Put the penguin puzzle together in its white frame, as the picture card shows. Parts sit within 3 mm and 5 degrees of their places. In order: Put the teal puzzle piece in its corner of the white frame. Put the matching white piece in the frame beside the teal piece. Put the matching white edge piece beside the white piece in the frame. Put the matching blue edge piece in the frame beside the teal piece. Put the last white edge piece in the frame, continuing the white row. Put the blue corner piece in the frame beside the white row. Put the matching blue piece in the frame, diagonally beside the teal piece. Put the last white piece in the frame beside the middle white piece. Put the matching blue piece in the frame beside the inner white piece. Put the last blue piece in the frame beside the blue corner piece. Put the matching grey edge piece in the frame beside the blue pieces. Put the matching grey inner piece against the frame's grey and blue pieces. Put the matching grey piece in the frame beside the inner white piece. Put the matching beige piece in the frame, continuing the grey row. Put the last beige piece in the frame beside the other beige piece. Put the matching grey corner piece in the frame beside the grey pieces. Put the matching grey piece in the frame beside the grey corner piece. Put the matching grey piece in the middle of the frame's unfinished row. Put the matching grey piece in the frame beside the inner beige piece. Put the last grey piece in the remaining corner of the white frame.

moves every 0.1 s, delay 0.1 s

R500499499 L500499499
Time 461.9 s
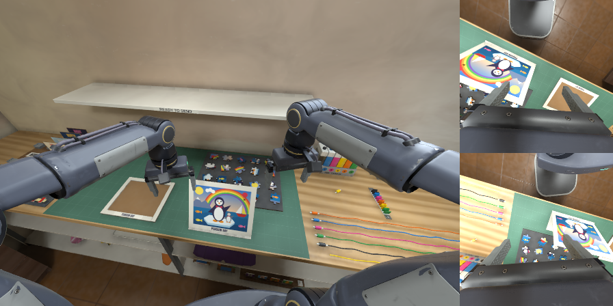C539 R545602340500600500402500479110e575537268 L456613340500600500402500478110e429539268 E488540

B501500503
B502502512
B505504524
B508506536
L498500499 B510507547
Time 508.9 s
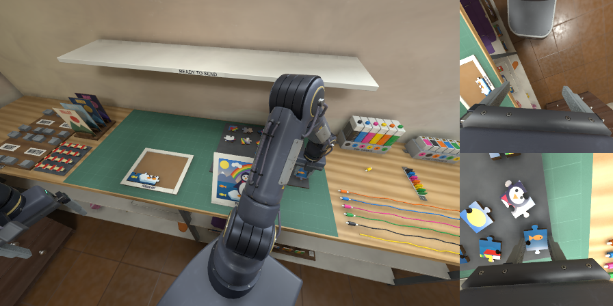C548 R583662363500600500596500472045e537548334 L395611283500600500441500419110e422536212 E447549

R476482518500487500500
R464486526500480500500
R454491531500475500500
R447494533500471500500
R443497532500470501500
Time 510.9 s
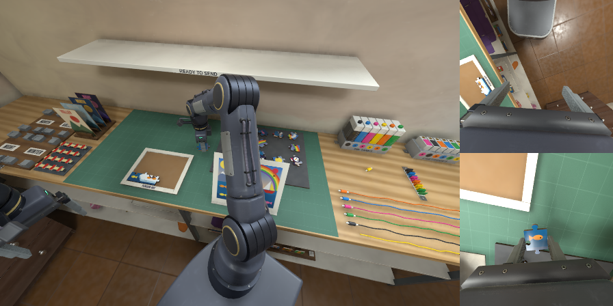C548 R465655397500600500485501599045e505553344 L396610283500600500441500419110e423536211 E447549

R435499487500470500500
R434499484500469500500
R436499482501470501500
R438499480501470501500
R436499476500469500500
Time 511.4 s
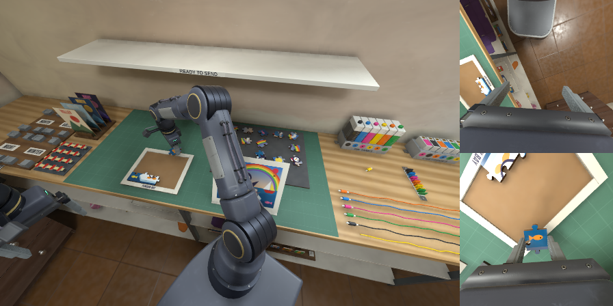C548 R431655390500600500435500576045e488560346 L396610283500600500441500419110e423536211 E447549

R438501473500469500500e463524499
R442504472500471500500
R450507473500474501500
R457508475500478501500
R469508481500483501500
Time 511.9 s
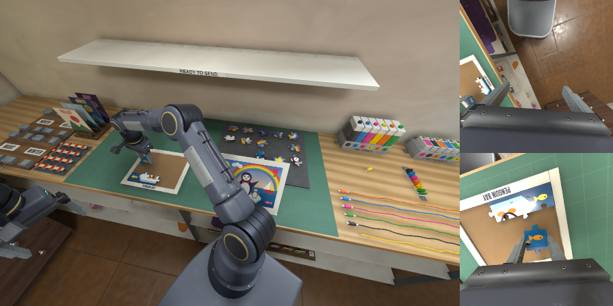C548 R401657376500600499406500533045e470572344 L396611283500600500441500419110e423536211 E447549

R479507487500488500500
R489505492500494500500
R495503496
R499500498501499501500
hold
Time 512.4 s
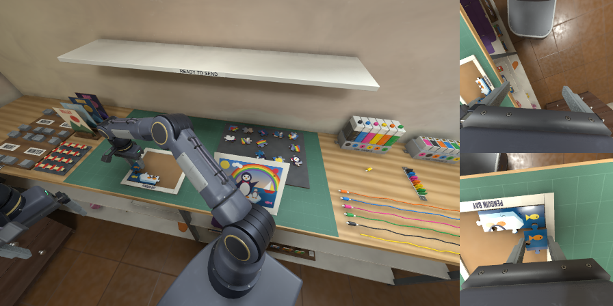C548 R393660371500600500402500519045e462578342 L396611283500600500441500419110e423536211 E447549

R501499499500500500500
R501499500
hold
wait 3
R502499499
hold
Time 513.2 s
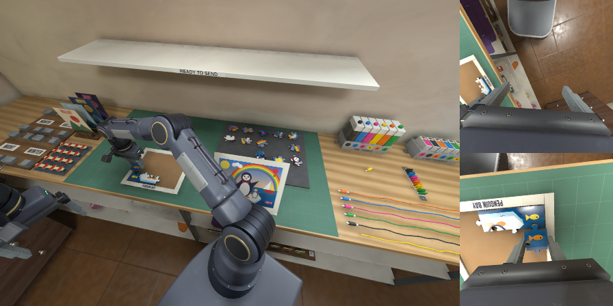C548 R393660371500600500402500519045e462578342 L396611283500600500441500419110e423536211 E447549

R501499500
hold
hold
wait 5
R502501500
R502504501500499500500
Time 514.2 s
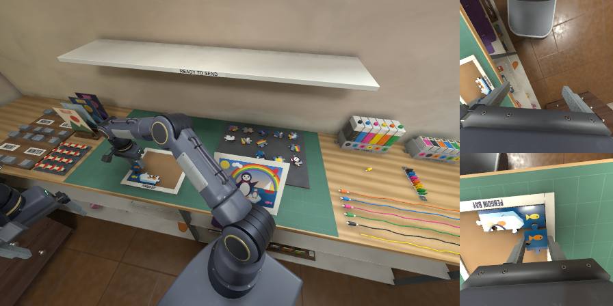C548 R393660371500600500402500519045e462578342 L396611283500600500441500419110e423536211 E447549

R502508501
R501510500
R501507499
R501503499500501500500
R500502499
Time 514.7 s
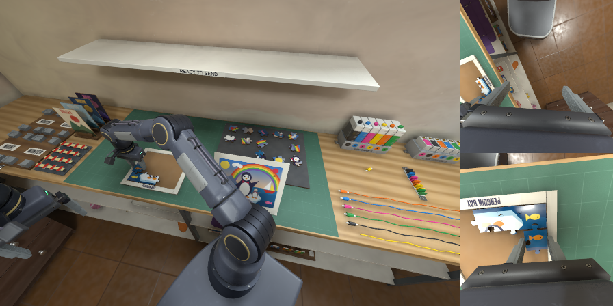C548 R393664371500600500402500518045e462580342 L396611283500600500441500419110e423536211 E447549

R500503499
hold
hold
hold
R501499499500500500511
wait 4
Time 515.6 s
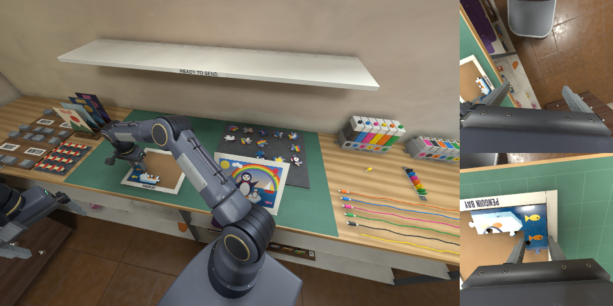C548 R393665371500600499402500518045e461580342 L396611283500600500441500419110e423536211 E447549

hold
hold
hold
R501496500
R502490500
R507483502500496500500
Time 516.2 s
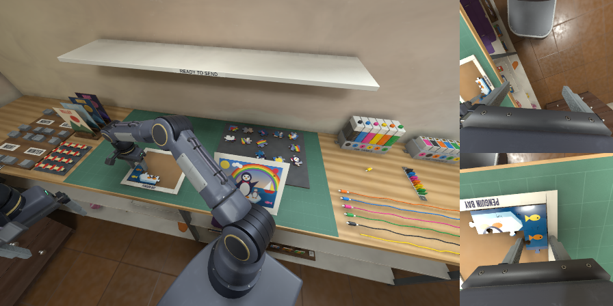C548 R393665371500600499402500518056e461580342 L396611283500600500441500419110e423536211 E447549

R516481506500490500500
R529482512500482500500
R542486517500474500500
R554490520500466500500e545481517
R560494521500462500500e551482517
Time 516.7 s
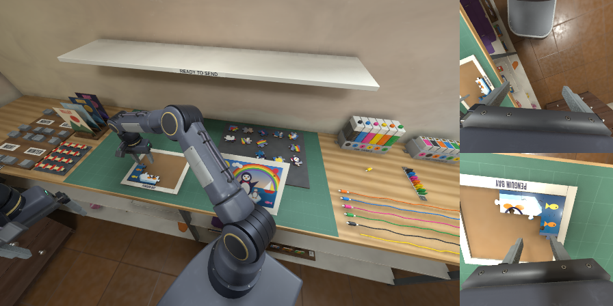C548 R404657376500600500400500494056e471572345 L396611283500600500441500419110e423536211 E447549

R564496519500461500500e552483513
R565498516500460500500e551484508
R566499513500460500500e551486505
R567499510500459500500e550487501
R568499507500459499500e549487496
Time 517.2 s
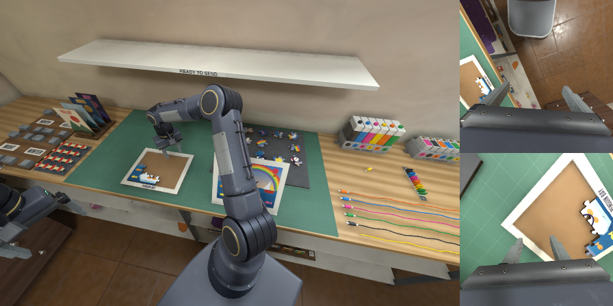C548 R436655386500600500427500431056e498563351 L396611283500600500441500419110e423536211 E447549

R568499504500460499500
R566499501500460500500
R568499498500459500500
R566499494500460500500
R565499491500460500500
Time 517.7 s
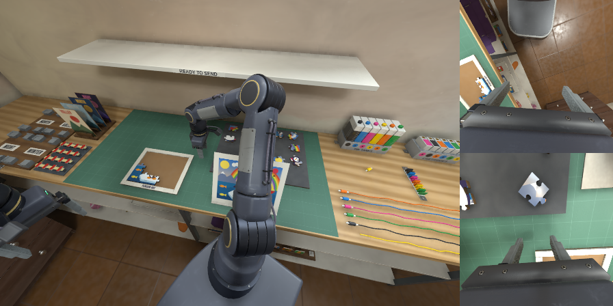C548 R472655389500600500492500400056e523555346 L396610283500600500441500419110e423536211 E447549

R567499488500459499500
R566499485500460499500
R565499482500460500500
R564499479500459500500
R561499477500461500500
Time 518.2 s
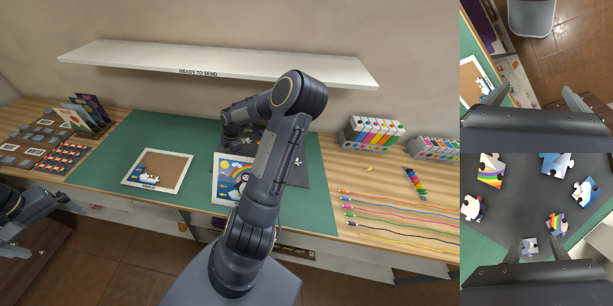C548 R506655383500600500559500419056e538547332 L396610283500600500441500419110e423536211 E447549

R554499477500465500500
R545499478500470499500
R534499482500476499500
R523499487500483500500
R513499492500490500500
